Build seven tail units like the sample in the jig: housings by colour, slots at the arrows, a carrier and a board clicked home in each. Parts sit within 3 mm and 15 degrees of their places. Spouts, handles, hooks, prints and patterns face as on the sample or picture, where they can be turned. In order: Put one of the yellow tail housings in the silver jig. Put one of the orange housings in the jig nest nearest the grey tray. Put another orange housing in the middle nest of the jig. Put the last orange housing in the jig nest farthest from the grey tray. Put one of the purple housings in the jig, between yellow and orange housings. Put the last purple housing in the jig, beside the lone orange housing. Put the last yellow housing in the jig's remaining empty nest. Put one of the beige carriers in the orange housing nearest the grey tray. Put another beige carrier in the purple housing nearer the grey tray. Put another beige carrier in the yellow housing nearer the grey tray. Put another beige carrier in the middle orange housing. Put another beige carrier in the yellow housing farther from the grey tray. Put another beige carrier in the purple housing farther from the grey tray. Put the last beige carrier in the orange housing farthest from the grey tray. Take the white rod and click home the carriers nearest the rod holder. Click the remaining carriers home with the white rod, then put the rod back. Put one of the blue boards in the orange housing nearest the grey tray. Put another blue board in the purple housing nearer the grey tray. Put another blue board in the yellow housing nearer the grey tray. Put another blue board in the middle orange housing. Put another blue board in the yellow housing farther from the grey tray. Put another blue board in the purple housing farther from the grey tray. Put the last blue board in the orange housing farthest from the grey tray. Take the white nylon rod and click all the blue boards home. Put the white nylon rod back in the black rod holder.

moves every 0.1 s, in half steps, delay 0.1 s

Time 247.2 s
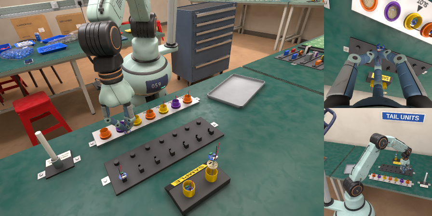C535 R464585357502600496593500535001t500491647i507504647m493504647e475475431

R490504524500500500500
hold
hold
hold
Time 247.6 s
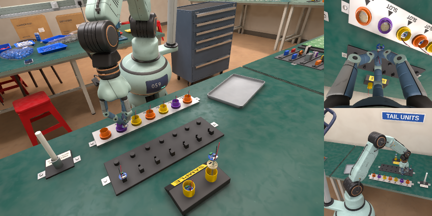C535 R461586364503600495593499536001t500491647i507504647m493504647e474471435

R492500510500504502500
R484500523501508504500
R477502532501510504500
R474504537501510504500
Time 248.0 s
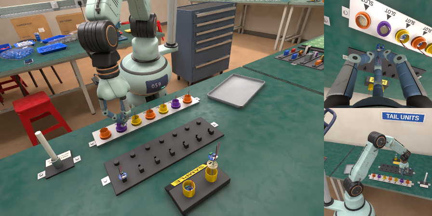C535 R459586367501600496595501532001t500491647i507504647m493504647e474470437

R477508532501508504500
R486512523i498498499
R494518511t500501499
R496524503
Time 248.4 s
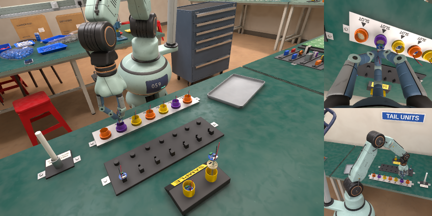C535 R455588373499600496596503528001t500491647i508504647m493504647e473468438

R498522500i498499499
R500518500
R500510500
hold
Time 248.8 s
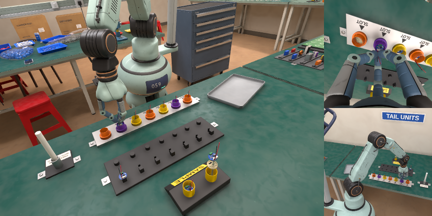C535 R454593373498600496596503528001t500491646i508503647m493504647e473470436

hold
R502502500i498500499
R504504499
R502504500
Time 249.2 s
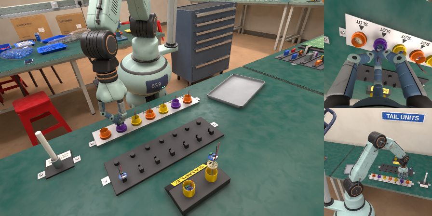C535 R455593373498600496596503528001t500491646i508503647m493504647e473470436

R500504500
R500506500
R500506500
hold
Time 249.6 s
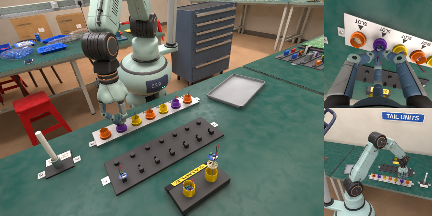C535 R455594373498600496596503528001t500491646i508504647m493504647e473471435

hold
hold
Ri499500500m501500500
Rt500499500i499500500m501500500
Rt500498500i502501500m498501500
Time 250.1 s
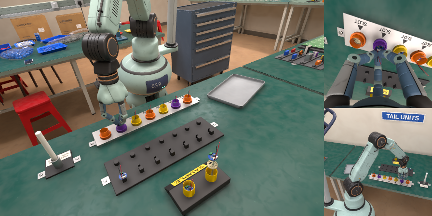C535 R455594373498600496596503528001t500491646i508504647m493504647e473471435

Rt500495500i504502500m496502500
Rt500495500i506504499m494504499
Ri504503500m495503500
hold
